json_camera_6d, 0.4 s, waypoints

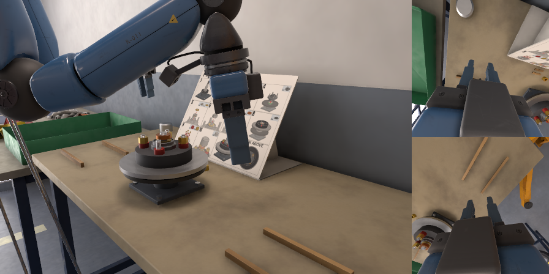R 52 22 496, 18 95 25, -6 27 -96, 31. L -220 -164 1211, 13 92 36, 71 17 -68, 30. Base. Camera 341, -2 -96 -26
{"right": {"position": [0.052, 0.022, 0.496], "rotation": [0.982, -0.158, -0.107, -0.062, 0.268, -0.961], "gripper": 0.031}, "left": {"position": [-0.220, -0.164, 1.211], "rotation": [0.689, -0.345, 0.637, 0.714, 0.171, -0.679], "gripper": 0.030}, "base": [0.000, 0.000, 0.000]}

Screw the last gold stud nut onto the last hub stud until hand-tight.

{"right": {"position": [0.052, 0.023, 0.494], "rotation": [0.982, -0.158, -0.108, -0.062, 0.271, -0.961], "gripper": 0.031}, "left": {"position": [-0.217, -0.161, 1.202], "rotation": [0.673, -0.352, 0.650, 0.729, 0.167, -0.664], "gripper": 0.030}, "base": [0.000, 0.000, 0.001]}
